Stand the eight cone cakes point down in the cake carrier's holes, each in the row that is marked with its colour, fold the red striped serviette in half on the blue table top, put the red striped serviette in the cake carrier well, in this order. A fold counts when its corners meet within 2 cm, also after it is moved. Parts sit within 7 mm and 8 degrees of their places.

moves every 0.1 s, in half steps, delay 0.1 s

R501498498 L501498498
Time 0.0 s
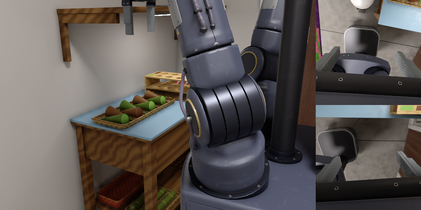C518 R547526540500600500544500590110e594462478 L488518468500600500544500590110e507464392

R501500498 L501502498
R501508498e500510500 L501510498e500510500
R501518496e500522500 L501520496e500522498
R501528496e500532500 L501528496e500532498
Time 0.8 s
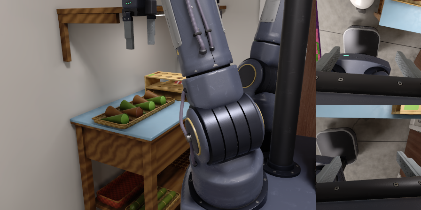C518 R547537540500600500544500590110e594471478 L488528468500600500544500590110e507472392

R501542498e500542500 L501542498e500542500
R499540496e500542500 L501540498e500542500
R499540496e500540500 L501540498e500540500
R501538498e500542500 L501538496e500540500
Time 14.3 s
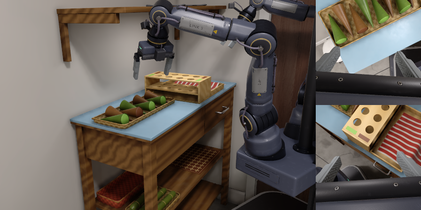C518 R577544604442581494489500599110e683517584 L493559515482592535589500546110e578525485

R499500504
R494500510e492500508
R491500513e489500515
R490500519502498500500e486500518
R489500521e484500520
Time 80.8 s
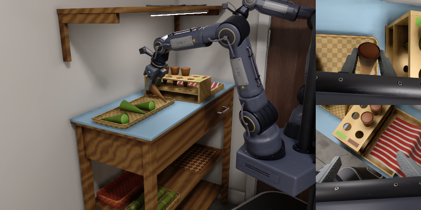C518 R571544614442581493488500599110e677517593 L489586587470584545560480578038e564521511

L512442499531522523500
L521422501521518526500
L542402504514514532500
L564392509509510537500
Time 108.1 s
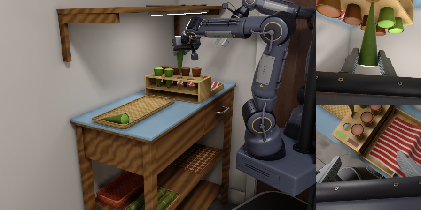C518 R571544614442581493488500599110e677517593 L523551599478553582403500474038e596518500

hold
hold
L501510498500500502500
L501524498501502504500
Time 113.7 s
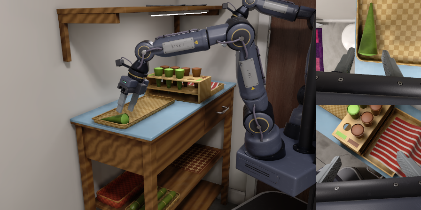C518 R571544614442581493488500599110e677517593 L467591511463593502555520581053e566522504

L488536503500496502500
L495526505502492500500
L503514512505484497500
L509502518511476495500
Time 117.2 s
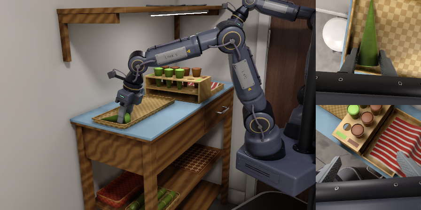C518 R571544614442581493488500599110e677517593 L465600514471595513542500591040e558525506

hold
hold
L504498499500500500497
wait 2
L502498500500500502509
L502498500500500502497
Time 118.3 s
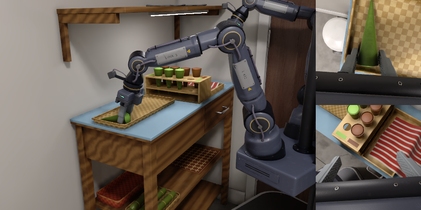C518 R571544614442581493488500599110e677517593 L466600514471595513542500591039e558525506

hold
L502498500500500500496
L502498500500500500509
hold
L502498500500500500497
L502498500500500500496
L502498500500500500509
L502498500500500502509
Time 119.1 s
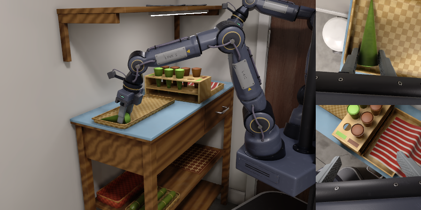C518 R571544614442581493488500599110e677517593 L465600514471595513542500591038e558525506

hold
hold
hold
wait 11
L502490500494500493500
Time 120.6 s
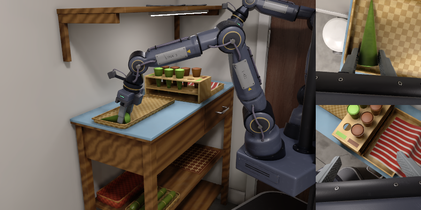C518 R571544614442581493488500599110e677517593 L465600514471595514542500591038e558525505

L502482500486500487500
L500472500476504479500
L498464500465508474500e451522520
L498462500455512476500e450524529
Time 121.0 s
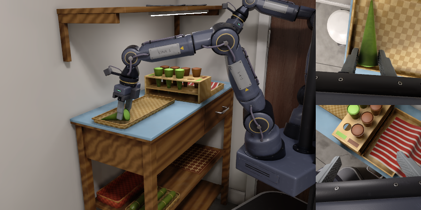C518 R571544614442581493488500599110e677517593 L465596514482598501545507589038e554526508

L500464498452516481500
L500468498451522485500
L498472499452526489500
L498474499453528493500
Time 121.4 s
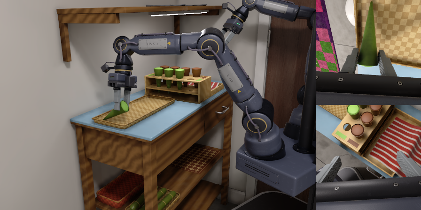C518 R571544614442581493488500599110e677517593 L464590514493595468558530576038e545531515

L500476498453530495500
L500478498455534495500
L498478499458536496500
L498480499458538498500
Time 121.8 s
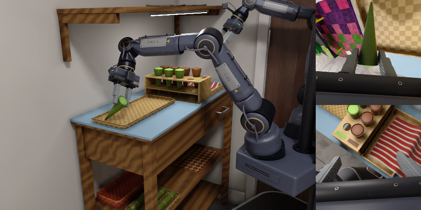C518 R571544614442581493488500599110e677517593 L463585514486579441575548546038e545531521

L500480498460538498500
L500474502464540497500
L505464505468540496500
L516446513471546493500
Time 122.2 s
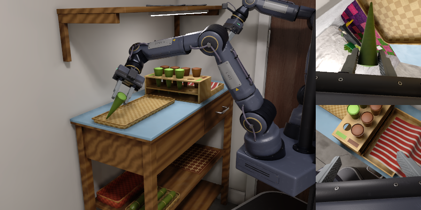C518 R571544614442581493488500599110e677517593 L463580514468560427584554507038e549528521

L526434522474550488500
L537430534475558484500
L548434544477566481500
L554440550477568483500
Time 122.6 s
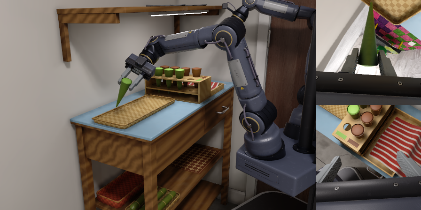C518 R571544614442581493488500599110e677517593 L469567520444551435583542463038e560523513

L560446557480570486500
L566456564483572490500
L571460571484574492500
L577466578484574494500
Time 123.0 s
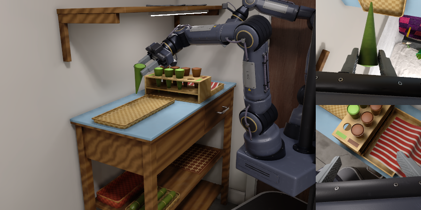C518 R571544614442581493488500599110e677517593 L482556533421550464553527420038e575521495

L580472581484574496500
L583478586484574496500
L584482590487574497500
L587488594487574499500
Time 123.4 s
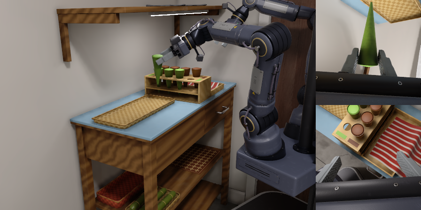C518 R571544614442581493488500599110e677517593 L499551551414550505503514401038e584526480

L587492594488574501500
L588498597490576500500
L592500603490578502500
L589504601491574504500
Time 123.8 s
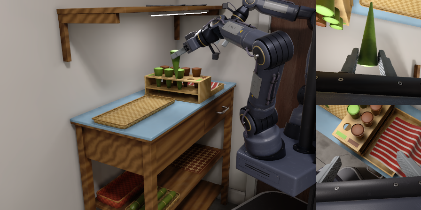C518 R571544614442581493488500599110e677517593 L518549572427551546450505414038e583532471

L583506595493570504500
L561504571496554501500
L538502546498534500500
L520502524500516500500
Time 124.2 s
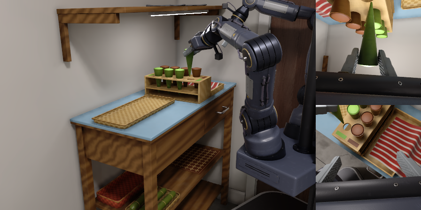C518 R571544614442581493488500599110e677517593 L533550589452553571417500444038e575533471

L508500508500506500500
hold
hold
hold
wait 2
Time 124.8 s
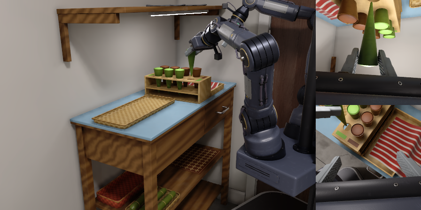C518 R571544614442581493488500599110e677517593 L535551591456553573414500449038e574533472

L500500500
hold
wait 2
L501508498
L503522497500502500500
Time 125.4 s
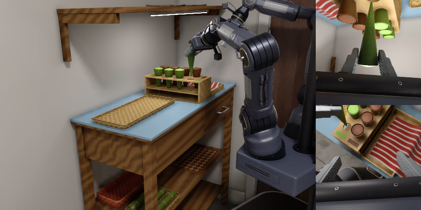C518 R571544614442581493488500599110e677517593 L535551591456553573414500448038e574533472

L503542497502504500500
L503558497502504500500
L501566498
L501568498
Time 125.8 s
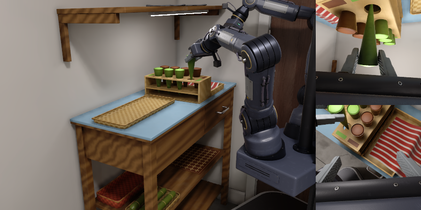C518 R571544614442581493488500599110e677517593 L535560591458552574413500450038e575534471

L502560500
L502550500500502498515
L502532500
L502518500500500500500
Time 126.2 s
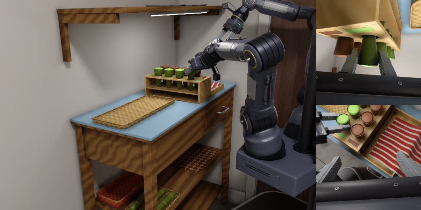C518 R571544614442581493488500599110e677517593 L535573591458552574413501451038e577533471

L502506500
hold
hold
hold
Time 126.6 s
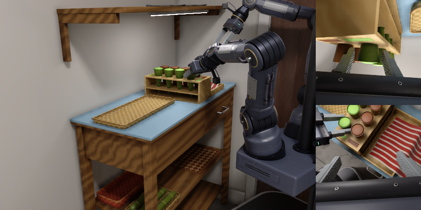C518 R571544614442581493488500599110e677517593 L535575591458552574413501451053e577532472

hold
hold
hold
R501516514505494497460 L504492493
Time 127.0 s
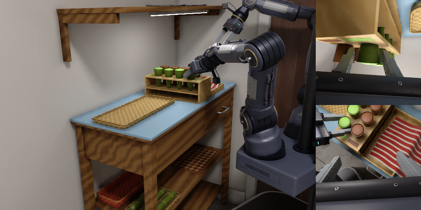C518 R571544614442581493488500599110e677517593 L535575591458553574413501451053e577532472

R498538533514486490460 L509484485
R493564562525476484460 L516466475500498500500
R490580585533468477500 L522454472500496498507
R487586606537462474460 L520450489501484489500
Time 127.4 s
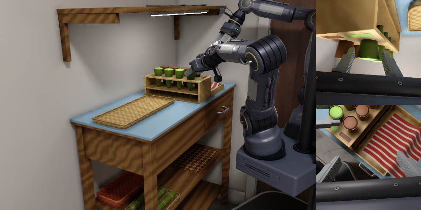C518 R570552621448585495478491597105e672517595 L537572588458553574413501450053e578535468

R484584617536458472469 L512452516501470479500
R481580622535458468500 L507464552499456471500
R480578618532458465500 L503476578500446465500
R479582613528456462500 L502488590501440465500
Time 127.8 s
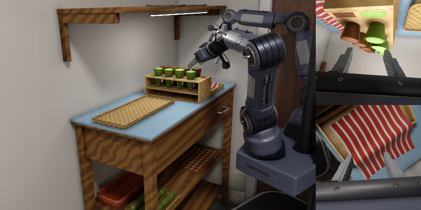C518 R567570645467594506447476581060e653522602 L539562590451559565426512434060e578530475

R481582598521456462500 L502496592502436467500
R486566567515466467500 L503506588504436468500
R494544541509478479500 L505516579505436470500
R498522517504488491500 L505528569505434470500
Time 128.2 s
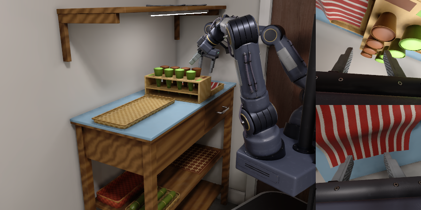C518 R562587666490598515420483557060e632535612 L539561610444572541469527409060e568520508

R501506504501496498500 L503538561507434469500
L499548552507434469500
L498552540507436469500
L495558530504438468500
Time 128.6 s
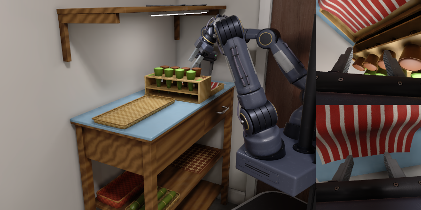C518 R562590669494598516416486552060e630538614 L540569624448584516522532408060e565523536

L495560522504440468500
L494564516504440468500
L495560512504444468500
L495542505504458476500
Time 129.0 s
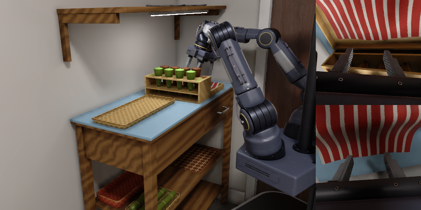C518 R562590669494598516416486552060e630537614 L538583629466594498568523430060e562529552

L496528501502472485500
L500512500500488494500
hold
L502498500500500500500
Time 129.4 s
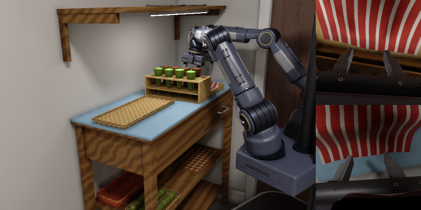C518 R562590669494598516416486552060e630537614 L537590630479598494584514448060e559532556

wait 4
R500498498
hold
hold
hold
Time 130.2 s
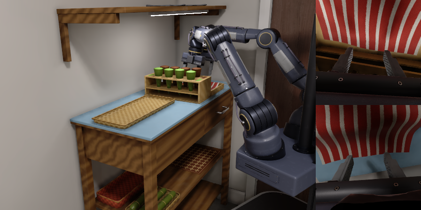C518 R562590669494598516416486552060e630538614 L537590631479598494584514448060e559532556

R500514500495500497500 L500512500495500497500
R499530502490500492500 L496526501490500492500
R497548505483502490500 L493542504485502489500
R497554503481502490500 L494546501485502489500
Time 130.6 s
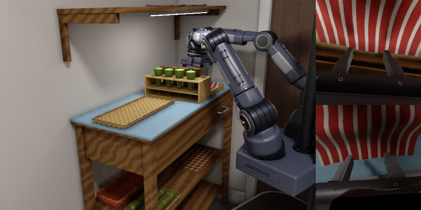C518 R561594669497599511416492553060e627540616 L537594631483598489584508447060e558534559

R499546502488502493500 L496540501490502492500
R500532498 L500528500495500495500
R501518498498500500500 L502516500498500499500
R502512500 L501510498
